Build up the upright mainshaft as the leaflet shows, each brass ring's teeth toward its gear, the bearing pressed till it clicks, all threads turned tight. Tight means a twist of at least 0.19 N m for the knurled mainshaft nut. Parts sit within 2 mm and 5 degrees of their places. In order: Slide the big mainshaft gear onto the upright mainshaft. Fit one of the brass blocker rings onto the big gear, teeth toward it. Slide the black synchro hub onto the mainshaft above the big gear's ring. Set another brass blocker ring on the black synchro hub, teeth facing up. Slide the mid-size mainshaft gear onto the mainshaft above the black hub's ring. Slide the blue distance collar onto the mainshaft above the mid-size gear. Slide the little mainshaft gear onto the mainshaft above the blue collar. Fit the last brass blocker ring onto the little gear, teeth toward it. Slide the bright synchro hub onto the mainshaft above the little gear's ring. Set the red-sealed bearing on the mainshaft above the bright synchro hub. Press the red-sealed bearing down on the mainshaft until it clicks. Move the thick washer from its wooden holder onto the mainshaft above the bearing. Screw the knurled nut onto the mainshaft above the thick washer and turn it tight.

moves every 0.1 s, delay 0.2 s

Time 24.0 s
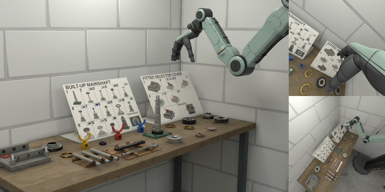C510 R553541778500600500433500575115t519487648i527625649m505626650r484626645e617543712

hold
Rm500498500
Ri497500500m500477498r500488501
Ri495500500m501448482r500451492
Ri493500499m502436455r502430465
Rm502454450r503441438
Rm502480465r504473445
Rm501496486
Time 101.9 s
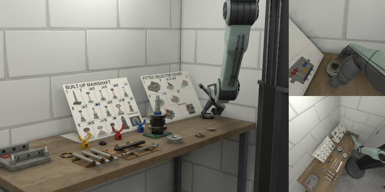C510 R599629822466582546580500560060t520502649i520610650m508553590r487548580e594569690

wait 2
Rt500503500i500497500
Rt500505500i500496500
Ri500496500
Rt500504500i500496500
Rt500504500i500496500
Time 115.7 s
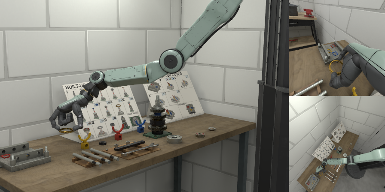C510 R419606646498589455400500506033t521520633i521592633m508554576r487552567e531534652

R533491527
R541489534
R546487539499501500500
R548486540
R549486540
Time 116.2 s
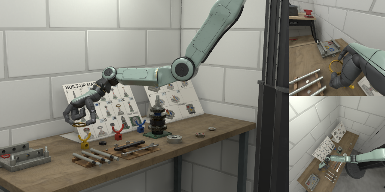C510 R433602658497589455400500506033t521520633i521592633m508554576r487552567e545542654

R549486540500500499500
R549487541500501499500
R548486541500501499500
R548485541499501499500
R548485541499502499500
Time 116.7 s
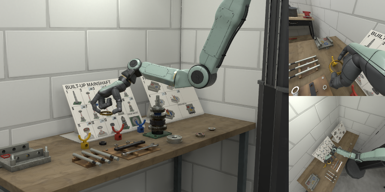C510 R463593682495589455400499509033t521520633i521592633m508554576r487552567e566550657

R548485540500503499500
R548483540500503499500
R548482541500504499500
R548481541500507499500
R548483540500509499500
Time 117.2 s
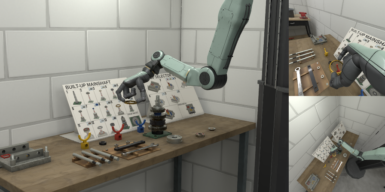C510 R487585702493589455401499514033t521520633i522592633m508554576r487552567e574551661

R545490537500509499500
R539497532499507499500
R530501525499504499500
R520502518500502499500
R510502509
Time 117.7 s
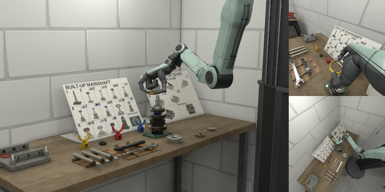C510 R512579722486589456404499529033t521520633i521592633m508554576r487552567e581551665

Rt501513496i501488497
hold
hold
R499507501
R499516502
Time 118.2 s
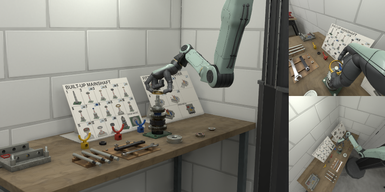C510 R518579727486589457405500531033t522520633i521592634m508554576r487552567e582551668

R499524501
R500528500
R500525499
R500519500
R500515500
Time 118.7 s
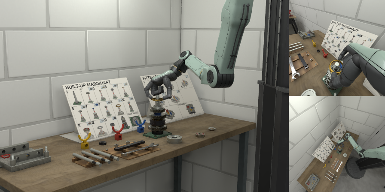C510 R517591727486589456405500531033t522521633i521592634m508554576r487552567e583551666

R501513500
R500507500
R500502500
hold
hold
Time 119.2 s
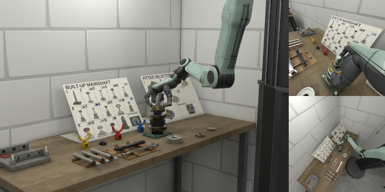C510 R517598727486589456405500531033t522520633i521592634m508554576r487552567e583551666

Rt500507499i501494499
Rt500499500i500499500
Rt500499501i500501501
Rt499499502i499501502
R500497500t498499502i499502503
R500494500t498499503i499502504
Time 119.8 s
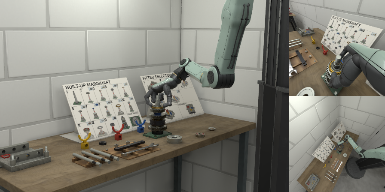C510 R517597727486589457405500531034t522520633i521592634m508554576r487552567e583551666

R500492500t499495509i499505508m500499504r500498503
R501490500500501500500t500493512i499507513m500499507r500497507
R504483501t502491510i500506509m500500507r500497508
R509477503499502500500t502491505i500509505m500500507r500498507
R521472509498503501500t500491502i500509501m500500507r500499505
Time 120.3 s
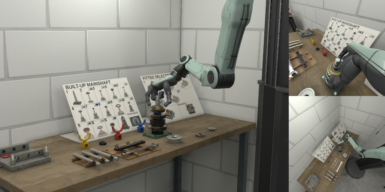C510 R518592728486589457405500532047t521511646i519602649m508553582r487549574e583551666

R534474512497505501500t499493501r500500504
R547489510496507501500
R554509504495508502500t498498500
R547527491495508502500m500500501
R535540477496508501500
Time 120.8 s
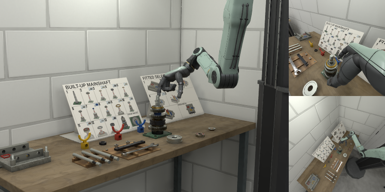C510 R535583732479587455409500541060t521502649i519611650m508553589r487548579e588551667

R519546466496506501500
R505546462497505501500
R495541464498504500500
R491535469499503500500
R491525477
